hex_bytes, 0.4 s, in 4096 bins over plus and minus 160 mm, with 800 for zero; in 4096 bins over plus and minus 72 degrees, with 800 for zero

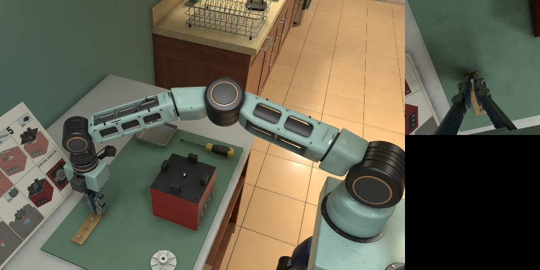R -267 816 580, 0 100 0, 93 0 -36, 8. Base. Camera 855, 3 67 74, 100 -5 0

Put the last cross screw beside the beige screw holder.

7FF802847800800800FFF800800800
